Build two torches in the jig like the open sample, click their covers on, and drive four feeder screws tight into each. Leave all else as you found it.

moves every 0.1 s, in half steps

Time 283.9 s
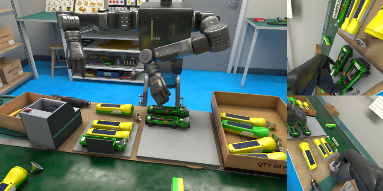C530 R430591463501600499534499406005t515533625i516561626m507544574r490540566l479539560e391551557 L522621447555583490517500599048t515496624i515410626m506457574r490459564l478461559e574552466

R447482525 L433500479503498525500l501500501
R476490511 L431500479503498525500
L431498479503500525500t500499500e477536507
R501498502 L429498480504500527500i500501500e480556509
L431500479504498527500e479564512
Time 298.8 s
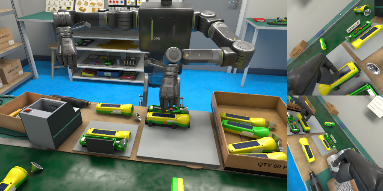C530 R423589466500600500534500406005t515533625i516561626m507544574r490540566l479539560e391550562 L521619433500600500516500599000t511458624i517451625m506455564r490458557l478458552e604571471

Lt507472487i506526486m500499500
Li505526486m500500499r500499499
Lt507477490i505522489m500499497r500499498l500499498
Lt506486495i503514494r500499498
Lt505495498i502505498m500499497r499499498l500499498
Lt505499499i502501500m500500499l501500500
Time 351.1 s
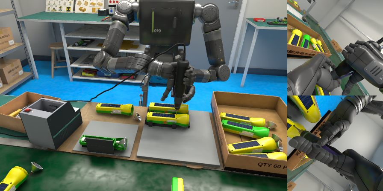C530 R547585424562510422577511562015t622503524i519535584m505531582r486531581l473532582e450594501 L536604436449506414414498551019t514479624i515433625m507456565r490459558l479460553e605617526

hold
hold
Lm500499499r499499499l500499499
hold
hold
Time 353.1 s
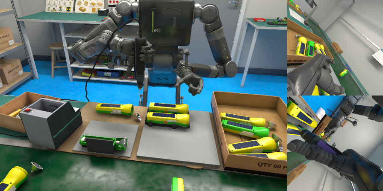C530 R501567438544508411589511545017t622501530i520536583m505531582r486532581l474532582e413585525 L547600446447506415415499553055t514501624i515406626m507456574r490460565l478461558e618614533

R351486512501530502500t501508498l498499495e432468600 Ll501500501
R347486512501530502500t501505497e440462603
R348488514503530501500t500502495e448456602
R347488512501530502500e456452598
R350490506501528502500e469460585
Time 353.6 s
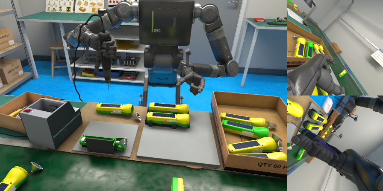C530 R462565442521507402597512521011t623508524i520536583m505531582r486533581l474533582e399576550 L547599446446505416416500554055t514501624i515406626m507456574r490460566l479461559e619614533

R351494484501526502500e484478552
R358498461503524501500e497496512
R368504445503520501500e504508485
R386504441503516501500e507508468
R415510441503512501500e510510456
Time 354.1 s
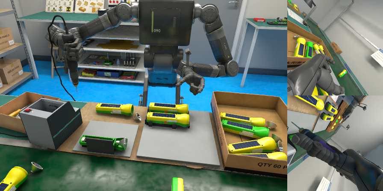C530 R427565433503507400599512504011t623508524i520536583m505531582r486533581l475533582e399576553 L547599446447505416415500553055t514501624i515406626m507456574r490460566l479461559e619614533

R443514445e513512452
R471520461e512512464
R487522477e509510481
R498514492e503504496
hold
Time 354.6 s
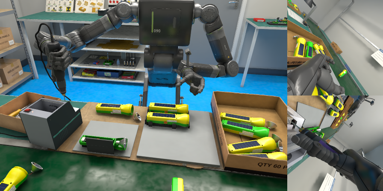C530 R419570424500508400599512501011t623508524i520536583m505531582r486533581l475533582e402580545 L547599445447505416415500553055t514501624i515406626m507456574r490460566l479461559e619614533

hold
hold
R503496501502500499500
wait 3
R504496503
R505496502
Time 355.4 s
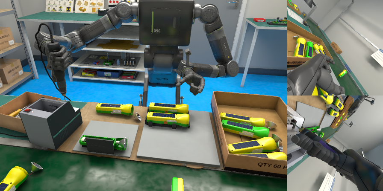C530 R419570424500507400599511501011t623508524i520536583m505531582r486533581l475533582e402580545 L547599446447505416415500553055t514501624i515406626m507456574r490460566l479461559e619614533

hold
R504496500
hold
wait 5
R502496499
R502496495
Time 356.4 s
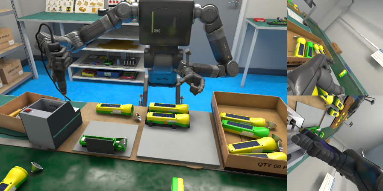C530 R419570424500507400599511501011t623508524i520536583m505531582r486533581l475533582e402580544 L547599446447505416415500553055t514501624i515406626m507456574r490460566l479461559e619614533

R502496495
R503498496
R503500501
R503502501
R501504502
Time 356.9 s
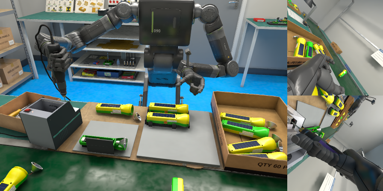C530 R419571423500507400599511501011t623508524i520536583m505531582r486533581l475533582e402580544 L547599446447505416415500553055t514501624i515406626m507456574r490460566l479461559e619614533

R503506501
R503506501
R503506501
R503496501
hold
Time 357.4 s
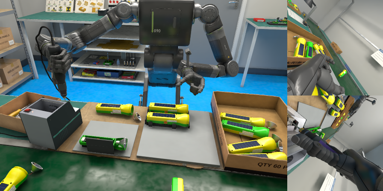C530 R419573423500508400599511501011t623508524i520536583m505531582r486533581l474533582e403581544 L548599446447505416415500553055t514501624i515406626m507456574r490460566l479461559e619614533

Rt498490510
Rt496486514
Rt495486513r499502495
Rt496492505
R501494502t501502495
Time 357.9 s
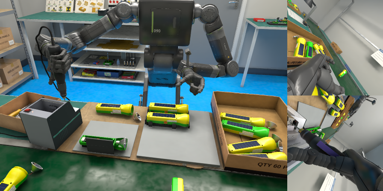C530 R419573423500507400599511501026t618493535i520536583m505532582r486533581l474533582e403581544 L547599446447505416415500553055t514501624i515406626m507456574r490460566l479461559e619614533

R501482502t503506498
R502466504
R513454518t502505499
R525452539500498500500t501504495
R562464561498494501500t501502493
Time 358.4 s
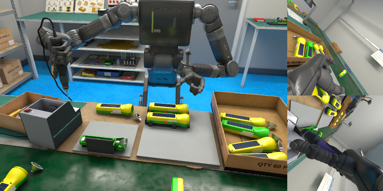C530 R422565428501506400599511502014t623505532i520536583m505531582r486533581l474533582e400577547 L547599445447505416416500553055t514501624i515406626m507456574r490460566l479461559e619614533

R603480573500488500500t500499493r500502495
R633492572502484499500t499496496
R640496562502482499500t498491500
R645502536501480502500e503504488
R649506507501476502500e516522444
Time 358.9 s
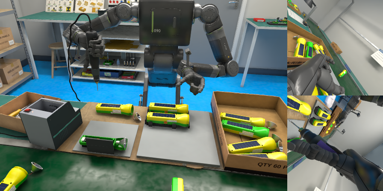C530 R456564442515506401598511516018t622501529i520536583m505531582r486534581l474533582e398574555 L548599446447505416415500553055t514501624i515406626m507456574r490460566l479461559e619614533

R653504488502472499500e528536414
R653506483502472499500e537538401
R653506483503472501500e551540397
R656506484503472501500e563538393
R654504485501472502500e572532395
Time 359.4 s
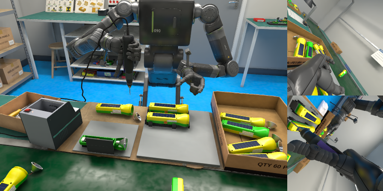C530 R496566438538505407592510538019t622500530i520536583m505531582r486534581l474533582e409584532 L547599446447505416415500553055t514501624i515406626m507456574r490460566l479461559e619614533

R654506485503472501500
R649508474504474503500
R643512457502478504500
R626516439501484502500
R606516426
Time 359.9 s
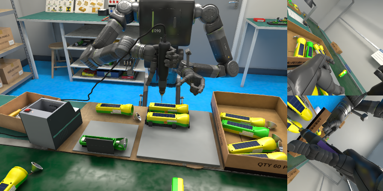C530 R531570428554505416584510554019t622500530i520536583m505531582r486534581l474533582e433590508 L548599445447505416415500553055t514501624i515406626m507456574r490460566l479461559e619614533

R584516430502496504500
R568516442502496504500
R546516461
R525518477
R509520491
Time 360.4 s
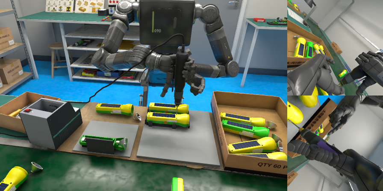C530 R544575416555505417583510556019t622500530i520536583m505531582r486534581l474533582e449590498 L548599445447505416415500553055t514501624i515406626m507456574r490460566l479461559e619614533

R502518499
R500510500
R500502500
hold
hold
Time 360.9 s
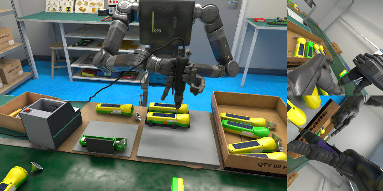C530 R544578416555506417583510555019t622500530i520536583m505531582r486534581l474533582e450591499 L548599445447505416416500553055t514501624i515406626m507456574r490460566l479461559e619614533

R499496503502500504500
hold
hold
hold
R499494503
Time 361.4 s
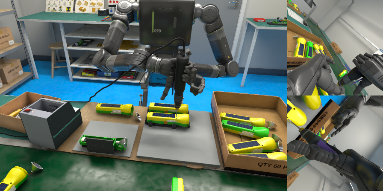C530 R544578416555506417583511555019t622500530i520536583m505531582r486534581l474533582e450591499 L548599445447505416415500553055t514501624i515406626m507456574r490460566l479461559e619614533

hold
hold
hold
hold
hold
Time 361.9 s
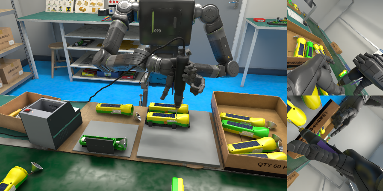C530 R544578416555506417583511555019t622500530i520536583m505531582r486534581l474533582e450591499 L548599445447505416415500553055t514501624i515406626m507456574r490460566l479461559e619614533

R497496504
hold
hold
hold
R498496501501500502500
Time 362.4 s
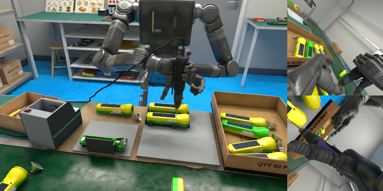C530 R544578416555506417583511555019t622500530i520536583m505531582r486534581l474533582e450591499 L548599445447505416415500553055t514501624i515406626m507456574r490460566l479461559e619614533

hold
hold
hold
hold
hold
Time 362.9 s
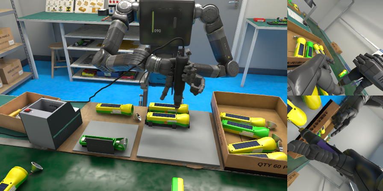C530 R544578416555506417583511555019t622500530i520536583m505531582r486534581l474533582e450591499 L548599445447505416415500553055t514501624i515406626m507456574r490460566l479461559e619614533

hold
R502496504
R506498504
R508498503
hold
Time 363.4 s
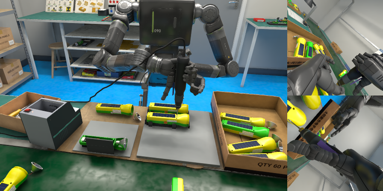C530 R545578416555506417583511555019t622500530i520536583m505531582r486534581l474533582e451591499 L548599445447505416415500553055t514501624i515406626m507456574r490460566l479461559e619614533

R501498502
R499500503
R499502503
R499504503
R499506503
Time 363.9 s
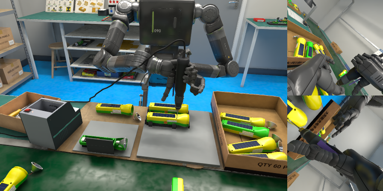C530 R545580416555506417583511555019t622500530i520536583m505531582r486534581l474533582e451591499 L548599445447505416415500553055t514501624i515406626m507456574r490460566l479461559e619614533

R499506503
R498504501
R498504501
R499502503
R499502503
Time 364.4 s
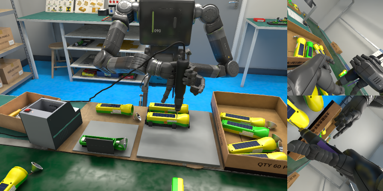C530 R545581416555506417583511555019t622500530i520536583m505531582r486534581l474533582e451592500 L548599445447505416415500553055t514501624i515406626m507456574r490460566l479461559e619614533

R499502503
R499504503
R499506503
R498496501
hold
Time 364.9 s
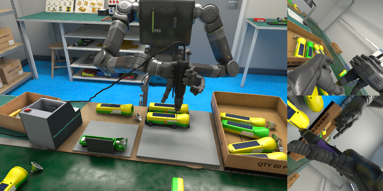C530 R545582416555507417582511556019t622500530i520536583m505531582r486534581l474533582e451592499 L548599445447505416415500553055t514501624i515406626m507456574r490460566l479461559e619614533

hold
hold
hold
hold
R502496504 L494498496t500497500i500502500
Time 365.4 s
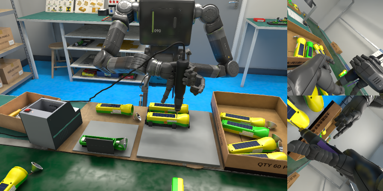C530 R545582416555506417583511555019t622500530i520536583m505531582r486534581l474533582e451592500 L548599445447505416415500553055t514501624i515406626m507456574r490460566l479461559e619614533

R502500504 L488500488500498500500t500495500i500503500
R501504502 L476504472500494500500
R498506501 L466508461500492500500t500496500i500502500
R500510500 L456508450500490500500t500496500i500502500
R500514500t500501502 L455508446500490500500t500496500i500503500
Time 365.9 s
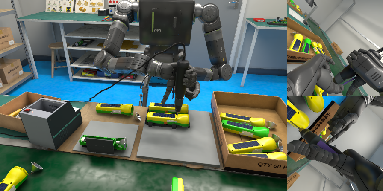C530 R545582416555506417583511555019t622500530i520536583m505531582r486534581l474533582e451593500 L540601436452505412412499548046t515494624i515410626m507456574r490460566l479461559e608617527

R500516500t500501504 L461508454501492502500t500496500
R500518500t500502505r499502495 L470506465t500496500i500503500
L484504481500498500500t500496500
R501518502t500500501l499499495 Lt500497500i500502500
Rt500501495 Lt500497500i500503500
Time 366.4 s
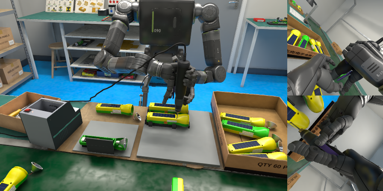C530 R545583416555508417583511555017t622502533i520536583m505531582r486534581l473533582e452592499 L535602430455504411411499545039t515489624i515414626m507456574r490460566l479461559e598617522

Lt500497500
R498518501 Lt500497500i500503500
Lt500497500i500503500
Lt500497500i500503500
R499520503 Lt500497500i500504500
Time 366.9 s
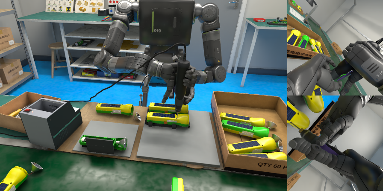C530 R545583416555508417583511555015t622504528i520536583m505531582r486534581l473534582e452592499 L535602430455505411411499545032t514485624i515419626m507456574r490460566l479461559e599617522

L502502499t500497500i500504500
R499522503 Lt500497500i500505500
R499524503 L501504497t500501500i500506500
R498526501 L501504497t500501500i500506500
R498528501 L501504497i500507500
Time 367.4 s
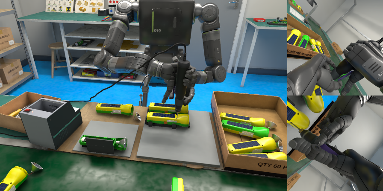C530 R545583416555508417583511555015t622504528i520536583m505531582r486534581l473534582e452592499 L535603430455504411411499545028t515485625i515427626m507456574r490460566l479461559e599617522

R498530501 L502504499i500507500
R499532503 Li500507500
L501502497t501493499i501508498
Lt502479496i503519494m500500498r500499498l500500498
Lt503468492i505529489m500500497r500500497
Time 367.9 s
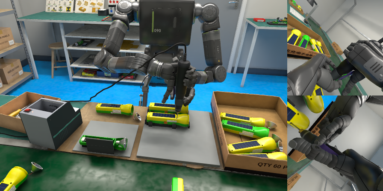C530 R545583416555508417583511555015t622504528i520536583m505531582r486534581l473534582e452592499 L536604429455505411411499545020t516480624i516432625m507456573r490460565l479460558e599617523

Lt502468491i505531487m500500497r500500497l501500497
R498530501 Lt502471491i505533486m500500497r500500497
L500494500500500500500i504533486m500500497r500500497l501500498
Lt504471491m500500497r500500497l500500498
Lm500500497r500500497l500500498
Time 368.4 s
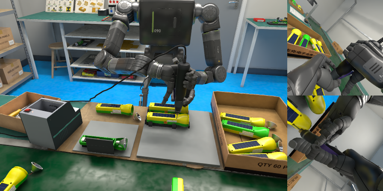C530 R545585416555508417582511556015t622504528i520536583m505531582r486534581l473534582e452593499 L536605429455506411411499546018t514478624i515434625m507456568r490460560l479460554e599617523

hold
Lm500500497r500499497l500499498
hold
Lm500500497l500499498
Lt506470490m500499498r499499499
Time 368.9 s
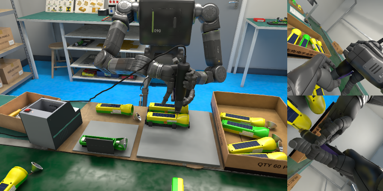C530 R545585416555508417582511556015t622504528i520536583m505531582r486534581l473534582e452593500 L536605429454506411411499546018t513478624i515433625m507456564r491459557l479459552e599617523

hold
hold
R498510505 L501492502t503483496i503519494
R496504506 L502492504t500499500i500502500
R496498506 L503492505t500501500i500499500
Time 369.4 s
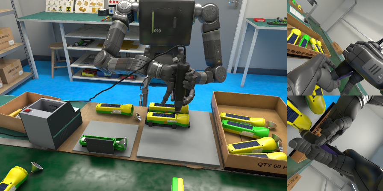C530 R545585416555508417582511556015t622504528i520536583m505531582r486534581l474534582e452593500 L536604429454505411411499546023t510482624i515432626m507455563r490459557l479459551e599617523

R496490506 L506494508t502501500i500499500
R498476505 L515498517t503498500i500499500e518498505
R495462504t500497503 L524498528i500498500
R484450512t500499497 L533498537t503500500i500491500m500501504r501501502l500501502
R464446528500502500500t500500494 L535498541t503507500i500486500m500501506r500501506l500502505
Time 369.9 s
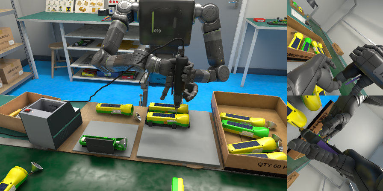C530 R543577418555506417583511555016t622503527i520536583m505531582r486534581l474534582e449591499 L541602435455504411411499545029t513485624i514425626m507456565r490459558l478460552e604617525

R428450554501506502500t499499494 L529496537t502513500i500483500m499500506
R394456576501508502500t499500496r500502495 L521494530t501516500i500483500m499500506
R372462585501510502500t499500500 L509496518t501510500m500500505r500500502l501500502
R367466578501512502500 L500498509r500500502
R360474555501518502500 L485500509500502500500t500501500m500500502r500500502l501500502
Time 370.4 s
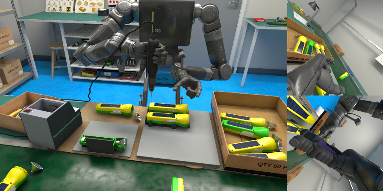C530 R514568436547506412587511547015t621503522i520536583m505531582r486535581l474534582e423588514 L544601440454505411411499546055t515501624i514406626m507456573r490460564l479461557e609617530

R353482531501522502500t502500507r499502495 L470498516500506500500i501500500r500500502l500500502
R347486519503526501500t502505502 L453494527500512500500r500500502
R346486515503528501500t501504498 L442492532500516500500l500500501e481504498
R348488514500528500500t499497499 L435492535500518500500e479504497
R345488513501528502500t499497501e452462604 L437492534500516500500e476504496
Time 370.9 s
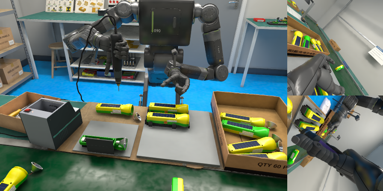C530 R475565440526505404596511527012t623507525i520536583m505531582r486535581l474534582e402578540 L530600447444505417417499556055t515501624i515406626m506456574r490460566l479461559e604618530

R348488514501526502500t500496501e464464598 L449492528500514500500e478506499
R346488511501526502500e473466588 L465494519500510500500e484504499
R350492487501524502500e486482555 L485498509
R353496461501524502500e499498516 L496498502
R365502444503520501500e504510485
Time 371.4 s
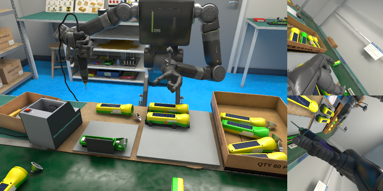C530 R437564438506505400599511507009t624509529i520536583m505531582r486535581l474534582e398574556 L523599451440505420420499560055t515501624i515406626m506456574r490460566l479461559e601619530

R383506440503516501500e507510468
R413510441503510501500t497487507e510512456
R441512444t495484511e513510452
R471520461503504501500t494484514e512512464 L503500501
R487520477e509510482
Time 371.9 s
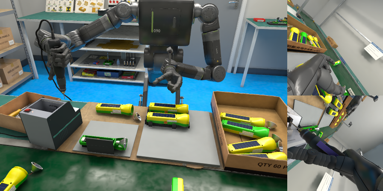C530 R419568425500505400599511501025t619494540i520536583m505531582r486535582l474534582e401578546 L523599450440505420420499560055t515501624i515406626m506456574r490460566l479461559e601619530

R498514492t499499502e505506496
Rt502506494r500502495
hold
hold
hold
hold
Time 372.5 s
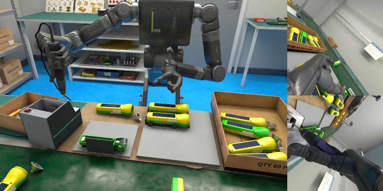C530 R419570424500505400599511500021t621498533i520536583m505531582r486535582l474534582e402580545 L523599450440505420420499560055t515501624i515406626m506456574r490460566l479461559e601619530

R504496500
hold
R503496501502500499500
hold
hold
hold
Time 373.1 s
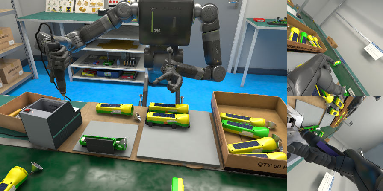C530 R419570424500505400599511500019t621500533i520536583m505531582r486536582l474534582e402580545 L523599450440505420420499560055t515501624i515406626m506456574r490460566l479461559e601619530

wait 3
R505496502
R505498502
R505500502
R503502501
R503504501
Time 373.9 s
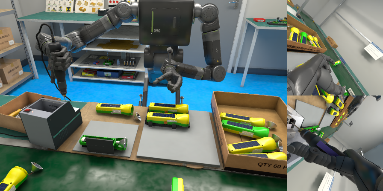C530 R419571424500505400599511500019t621500533i520536583m505531582r486536582l474534582e402580545 L523599450440505420420499560055t515501624i515406626m506456574r490460566l479461559e601619530

R503504501
R503504501
R503504501
R503504501
R503504501
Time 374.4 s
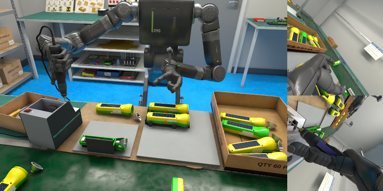C530 R419572424500505400599511500019t621500533i520536583m505531582r486536582l474534582e403581545 L523599450440505420420499560055t515501624i515406626m506456574r490460566l479461559e601619530

R503496501
hold
hold
hold
hold
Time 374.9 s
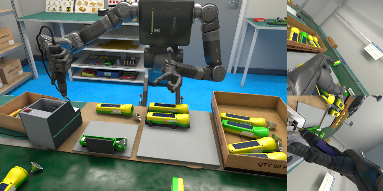C530 R419572424500506400599511500019t621500533i520536583m505532582r486536582l474534582e403581545 L523599450440505420420499560055t515501624i515406626m506456574r490460566l479461559e601619530

hold
R501478502
R504462505
R516450521503498501500
R535456546503496501500
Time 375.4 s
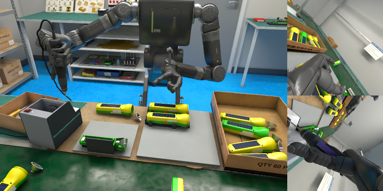C530 R421566426501506400599511501019t621500533i520536583m505532582r486536582l474534582e401578546 L523599450440505420420499560055t515501624i515406626m506456574r490460566l479461559e601619530

R570468573503494501500
R606484585502492499500
R634496569500488500500
R646502542501482502500e496494502
R654506512503478501500e507512455
